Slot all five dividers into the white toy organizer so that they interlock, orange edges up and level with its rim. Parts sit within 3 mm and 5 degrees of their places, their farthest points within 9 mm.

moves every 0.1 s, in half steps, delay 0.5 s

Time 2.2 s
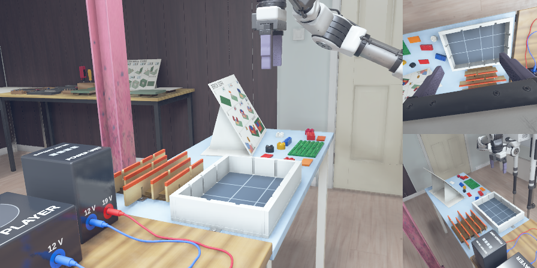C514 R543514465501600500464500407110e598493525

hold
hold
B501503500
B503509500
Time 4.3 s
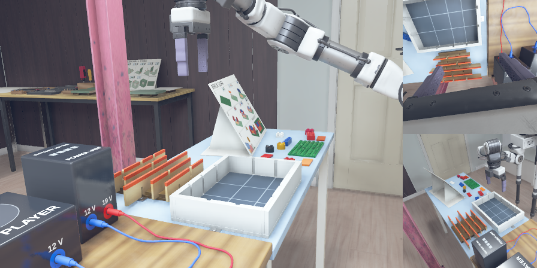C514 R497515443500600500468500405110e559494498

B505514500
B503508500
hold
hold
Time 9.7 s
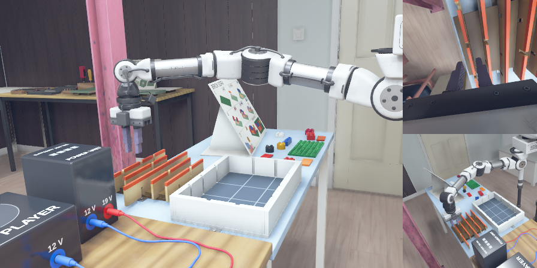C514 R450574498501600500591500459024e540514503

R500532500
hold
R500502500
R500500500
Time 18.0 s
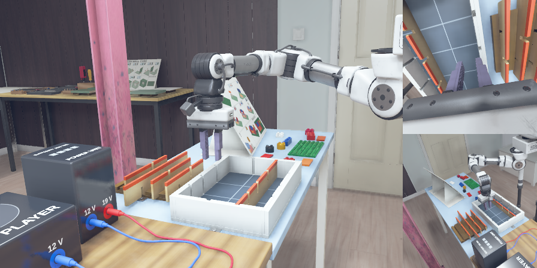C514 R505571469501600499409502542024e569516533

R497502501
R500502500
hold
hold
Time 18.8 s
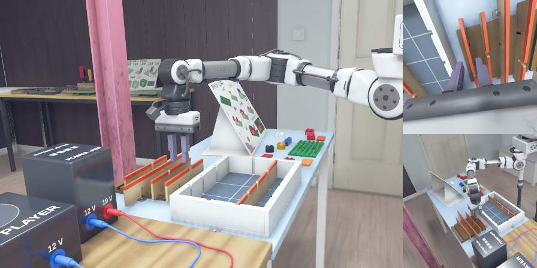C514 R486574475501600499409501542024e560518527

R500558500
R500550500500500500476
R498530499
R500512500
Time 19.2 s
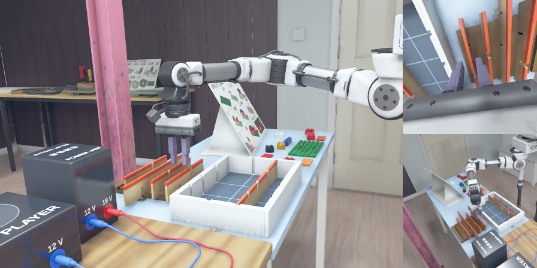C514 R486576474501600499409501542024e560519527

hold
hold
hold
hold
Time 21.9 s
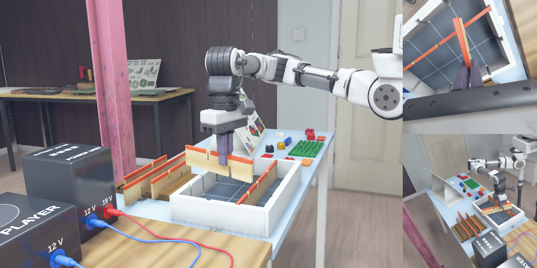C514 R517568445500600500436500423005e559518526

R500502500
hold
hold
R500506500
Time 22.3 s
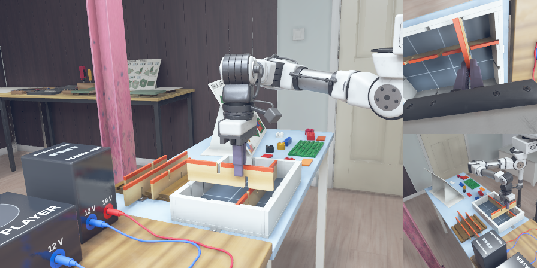C514 R524572439501600500458500409005e556522524

R500512500
R500516500
R500518500
R500520500
R500520500
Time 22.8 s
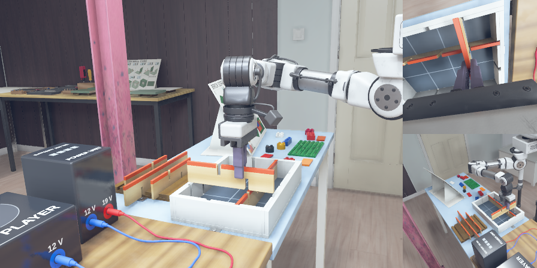C514 R524573439500600500459500409005e556522524

R500518500
R500514500
R500508500
hold
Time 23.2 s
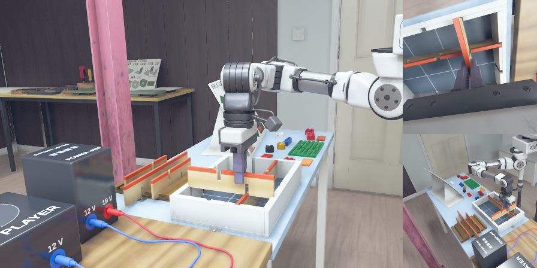C514 R524577439501600500458500409005e556524524

hold
hold
R500508500
R500518500
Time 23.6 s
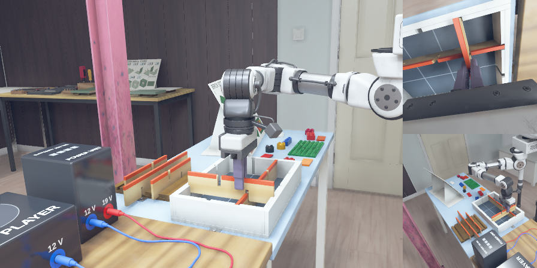C514 R524580439501600500458500409005e556525524

R500526500
R500528500
R500528500
R500526500
R500520500
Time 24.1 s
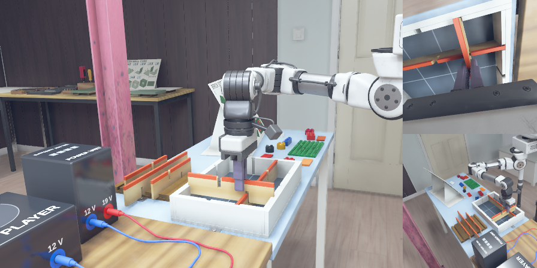C514 R524581439501600500458500409005e556526524

R500512500
R500508500
hold
hold
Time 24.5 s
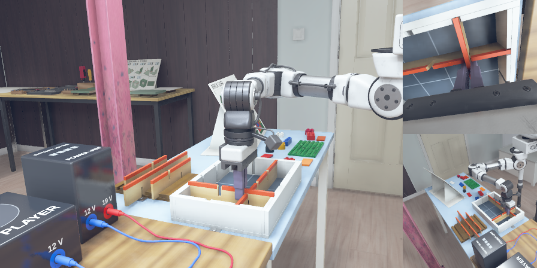C514 R524586439501600500458500409005e556528524

R499504502500500500510
R499502502500500500512
R500500500
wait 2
R500498500500500500507
R500494500
R499484502
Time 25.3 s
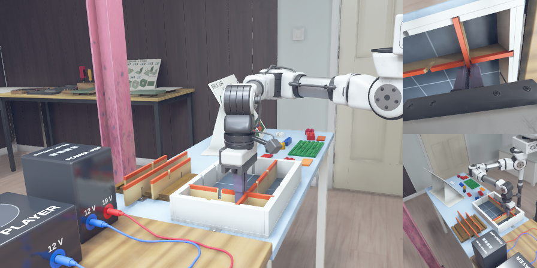C514 R524588439501600500459500409005e556529524

R499464502
R496446502500504500500
R485436512500512500500
R469438523500522500500
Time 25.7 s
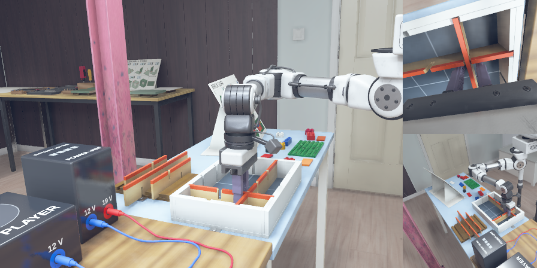C514 R524588439501600500458500409024e556529524

R446456539500536500500
R429478552500548500500
R418492562500556500500e505500503
R414498564500558500500
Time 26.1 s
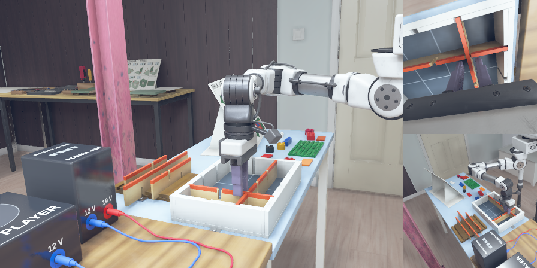C514 R523581440500600500458500409024e556526524

R414500564500558500500
R414500564502560501500
R413500563502560501500
R411500565502560501500
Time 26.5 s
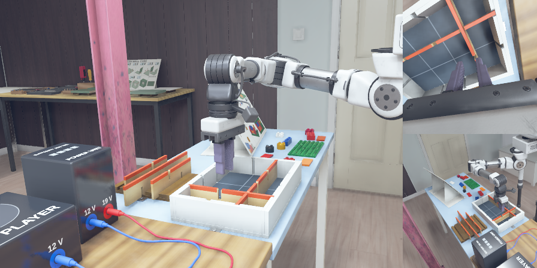C514 R513571447501600499437500423024e558520526

R411500565500558500500
R413500563501558503500
R414502561501558503500
R416502561502558501500
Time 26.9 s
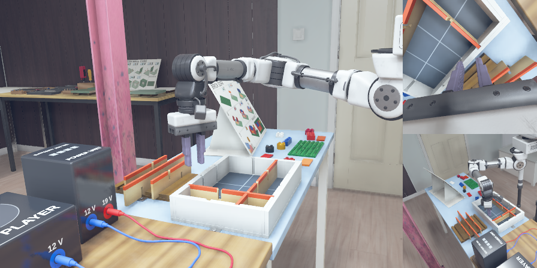C514 R495571461501600499410501456024e557520525

R425508554500552500500
R439514544502542501500
R460514529502526501500
R477512514502514501500
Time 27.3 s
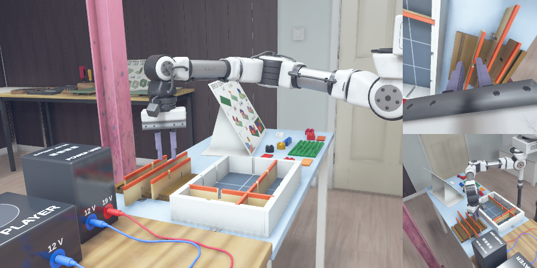C514 R476571474501600499400501499024e553520521

hold
R497502501
hold
hold
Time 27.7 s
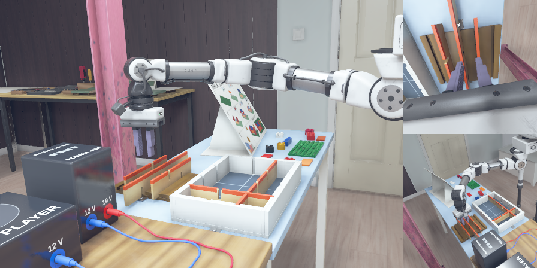C514 R460573486501600499407502536024e546520513

R500506500
R500516500
R500538500
R498554499
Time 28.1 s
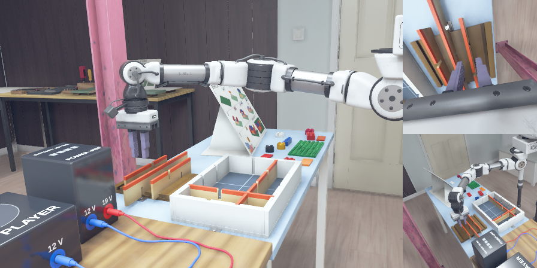C514 R457574488501600500409501542024e544521510

R498558499
R501550498499500502476
R500530500
R500512500
R500502500
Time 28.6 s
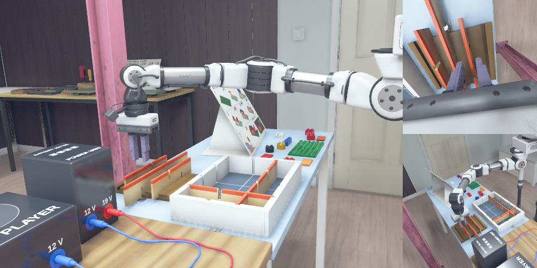C514 R457578488501600500409501541024e544523511

hold
hold
hold
hold
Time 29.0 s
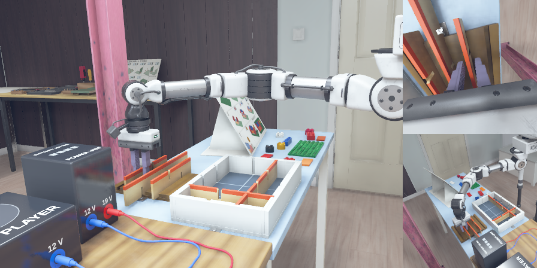C514 R457588487500600499409501541014e544528512

R500494500
R500484500
R500462500
R500442500
R504430498500498500500
R510428495500494500500
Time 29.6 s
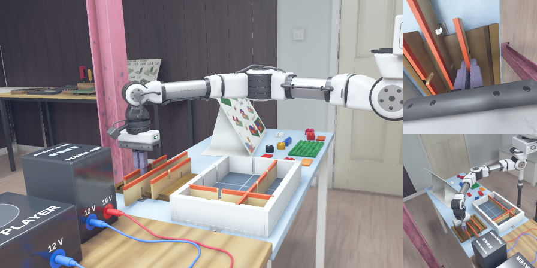C514 R457588487500600499409501541005e544528512

R527442487501484498500
R547458478501470498500
R571478467500456500500
R590492463500446500500
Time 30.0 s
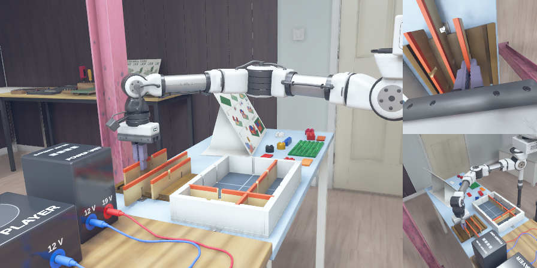C514 R457581487500600499409501541005e544525511

R598498458498440499500e549508553
R600500455499438497500
R601502453499438497500
R600502455500438500500
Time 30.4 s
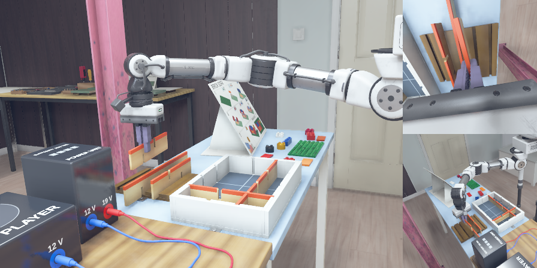C514 R463569485500600500405500530005e548518514

R600502455498438499500
R600502455499438497500
R601500453499438497500
R601500453499438497500
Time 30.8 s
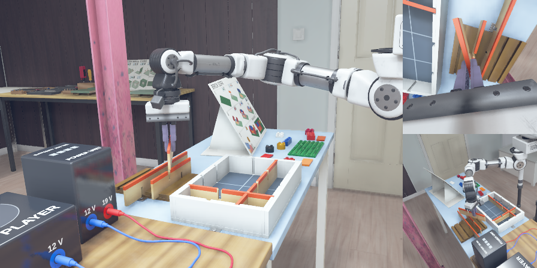C514 R482567476500600500401500489005e558518525

R597504455498440499500
R590508460498444499500
R570516469500456500500
R547524478501470498500
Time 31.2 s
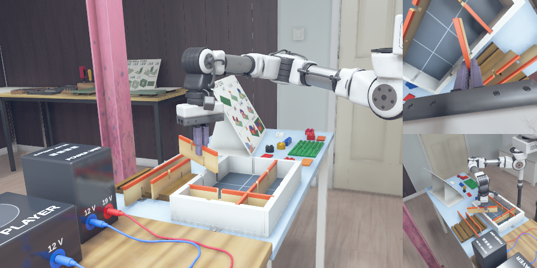C514 R504568467500600500416500446005e566519532

R522524488499486497500
R508516495498494499500
R501508498
hold
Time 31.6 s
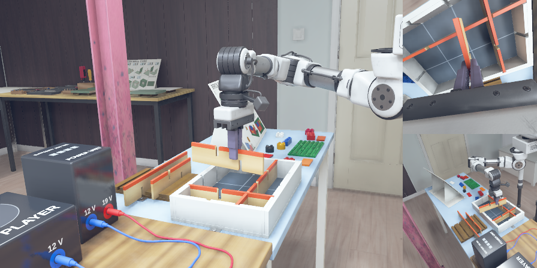C514 R524568458500600500446500416005e571521535

hold
hold
R500506500
R500512500
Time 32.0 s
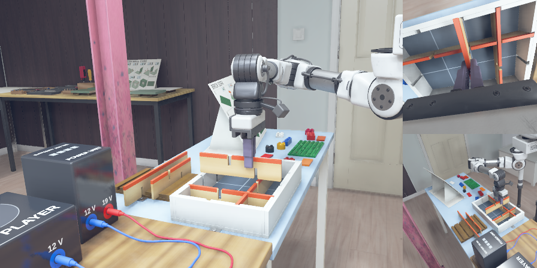C514 R531573455501600499459500409005e571523535

R500514500
R500516500
R500522500
R500526500
R500530500
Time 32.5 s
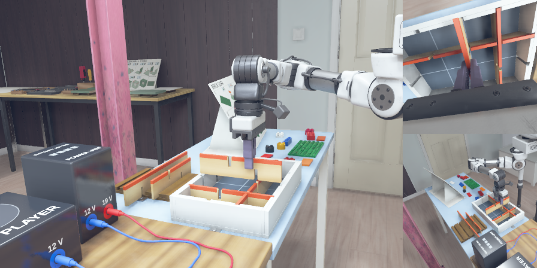C514 R531573455501600499459500409005e571524536

R500530500
R500532500e498524499
R500530500
R500528500
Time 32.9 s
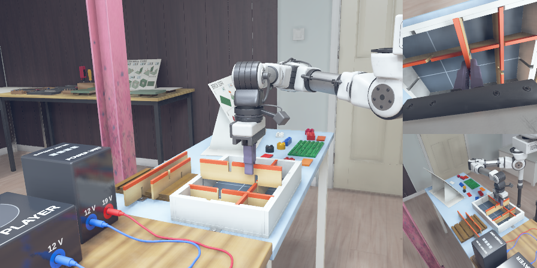C514 R531577455501600499459500409005e571526536

R500524500
R500518500
R500510500
R500508500
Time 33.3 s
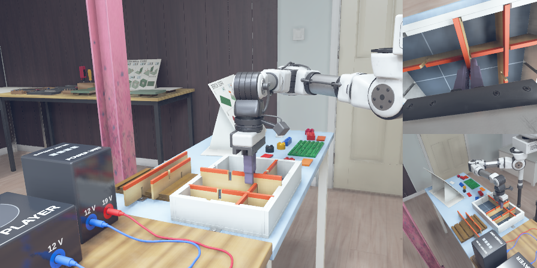C514 R531583455501600499459500409005e571529536

hold
hold
R500504500500500500510
R500502500500500500512
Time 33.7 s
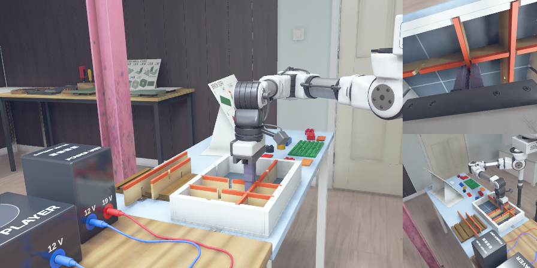C514 R531588455501600499459500409005e571532536

R500500500
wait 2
R500498500500500500507
R500492500
R500482500
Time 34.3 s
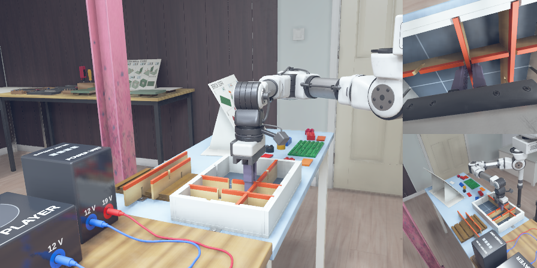C514 R531588455501600499459500409016e571532536

R499462502500502500500
R495442504500506500500
R481434514500518500500
R464442527500534500500
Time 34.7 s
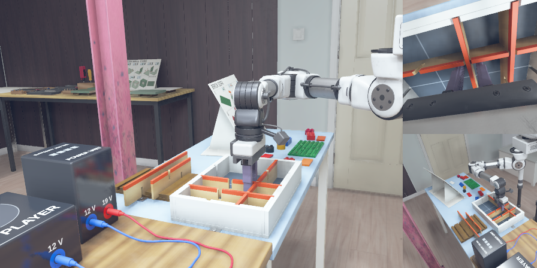C514 R531588455501600499459500409024e571532536

R443462544500552500500
R426482557500568500500
R417494563500576500500
R416498565500580500500
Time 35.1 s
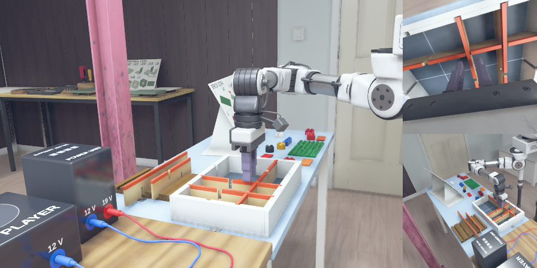C514 R530578455501600499456500410024e571528536

R415500567502580501500
R415502567502580501500
R414500564502580501500
R417502563502578501500
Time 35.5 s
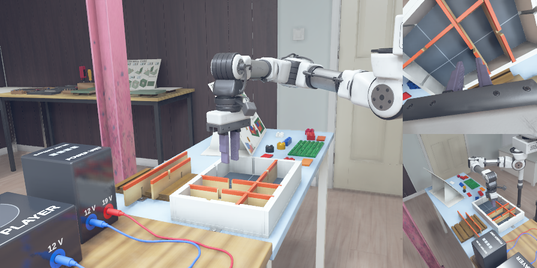C514 R517571465501600499423500436024e573522536

R424506556502570501500
R437512547499558502500
R458514533499538502500
R478512517502520501500
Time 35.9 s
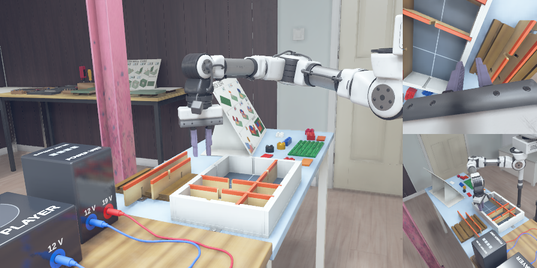C514 R499571479501600499401501490024e571520535

R491506506
hold
hold
R501500498500500500500
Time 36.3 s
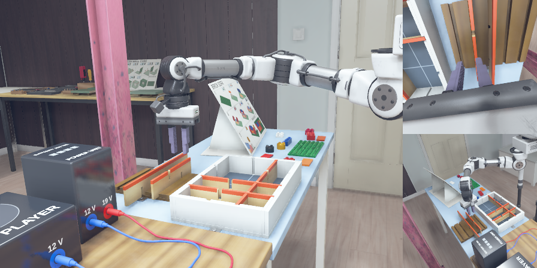C514 R484573490501600499407501537024e565519531

hold
hold
R500506500e497514501
R500516500e499516502
R501538498
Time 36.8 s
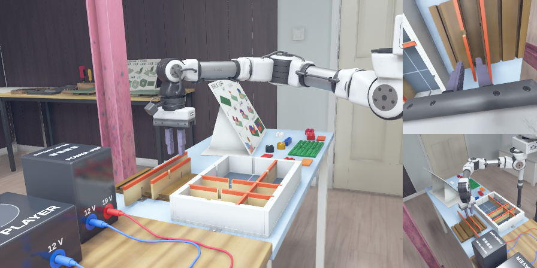C514 R482574492501600500409501542024e564520530

R500556500
R500558500
R500550500500500500476
R500530500
R500514500
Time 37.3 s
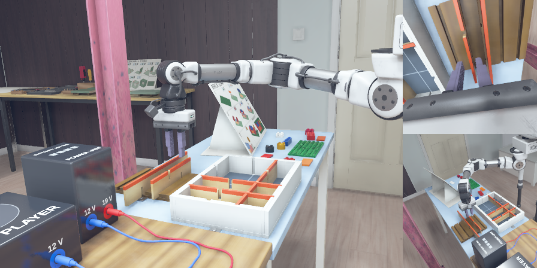C514 R482576492501600500409501542024e564522530

hold
hold
hold
hold
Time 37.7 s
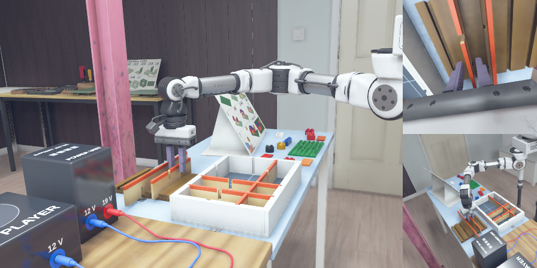C514 R482587491501600500409501542024e564527531

hold
R500492500
R500480500
R501458498
R501438498
R506426499500504500500
R515426495500512500500
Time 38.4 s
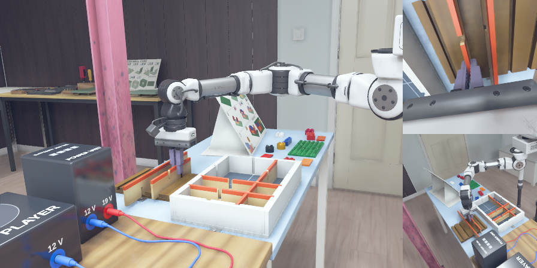C514 R482588491501600500409501542005e564528531

R537444490500530500500
R561466482500548500500
R582484476498564499500
R596494471498576499500
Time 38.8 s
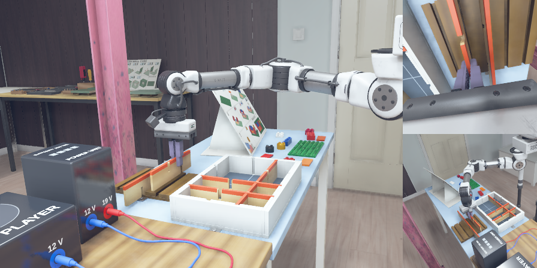C514 R482580491501600500409501542005e564523531

R604500471500582500500
R605500470500582500500
R605500470498582499500
R605502470498582499500e565480520
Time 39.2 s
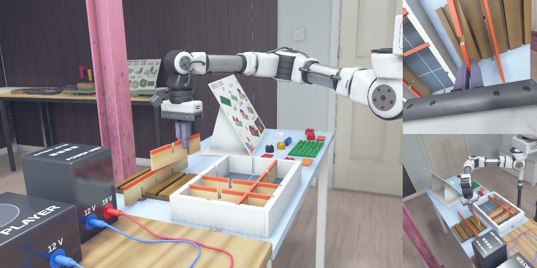C514 R490568489500600500420500559005e569516533

R602502470498580499500e562476514
R595506470498576499500e558472509
R576516477498560499500
R553524484498542499500
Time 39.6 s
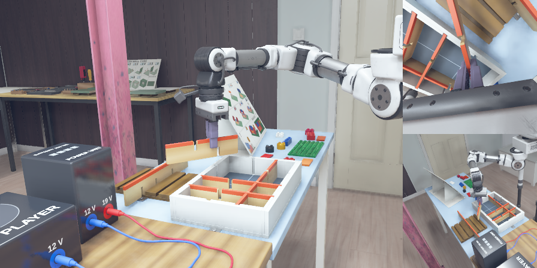C514 R511567483500600500465500594005e582511539

R529524492498524499500
R511518498
hold
hold
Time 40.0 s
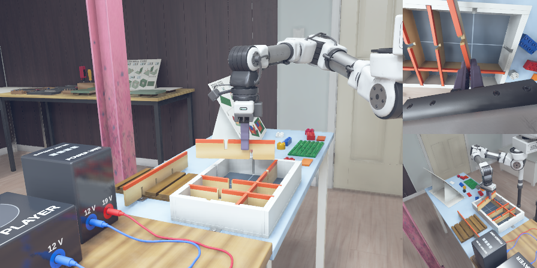C514 R532568477500600500522500598005e596506542

hold
R500508500
R500514500
R500516500
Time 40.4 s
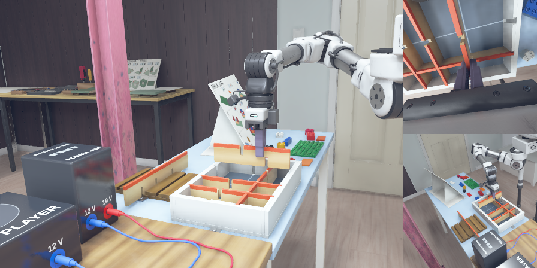C514 R540572475501600499542501591005e600505543

R500516500
R500522500
R500526500
R500528500
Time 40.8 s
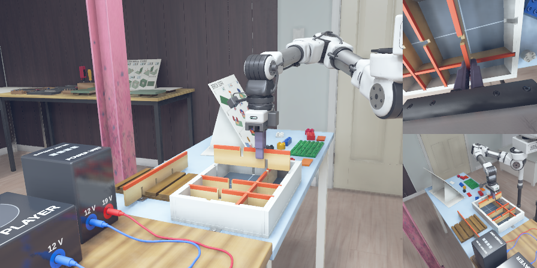C514 R540574475501600499541501591005e600505543

R500530500
R500532500
R500530500
R500526500
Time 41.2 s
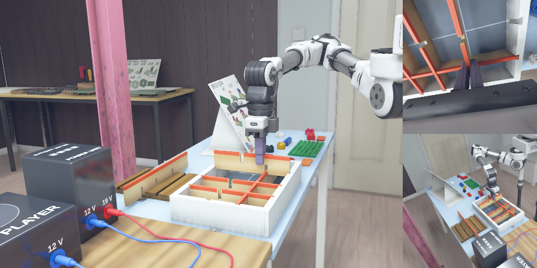C514 R540578475501600499541501591005e599507543

R500522500
R500516500
R500512500
hold
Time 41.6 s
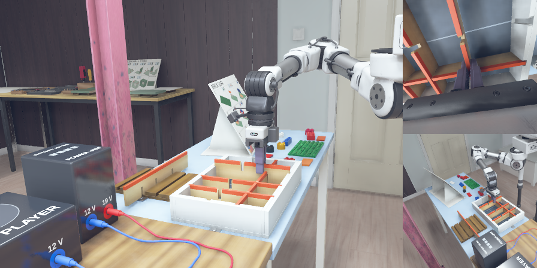C514 R540584475501600499541501591005e598509543

hold
R500504500500500500510
R500502500500500500512
hold
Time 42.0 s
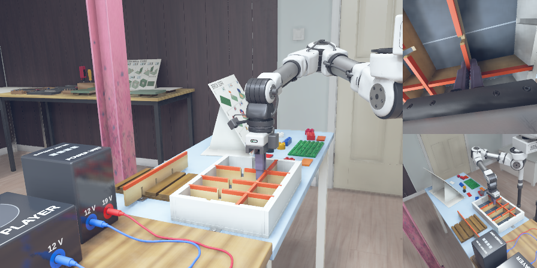C514 R540588475501600499541501591005e597511544

hold
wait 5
R500498500500500500519
R500494500
R500488500
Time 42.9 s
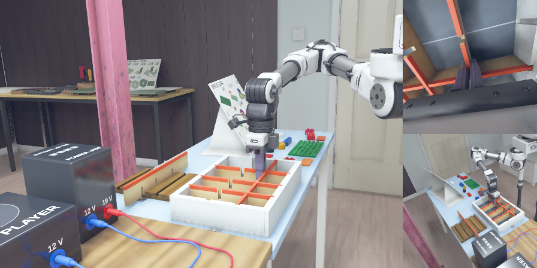C514 R540588475501600499541501591010e597511544

R500474500
R497460501
R492448502500496500500
R483440504500490500500
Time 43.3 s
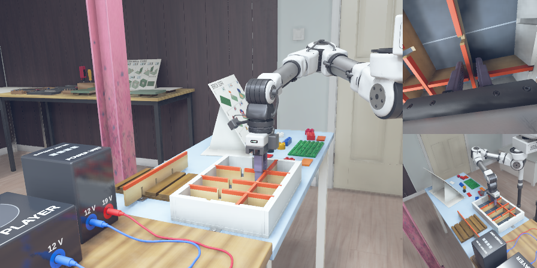C514 R540588475501600499541501591031e597511544

R465436506500478500500
R445436508500466500500e469494490
R429438511501454498500e454498487
R418438514500446500500e444504483
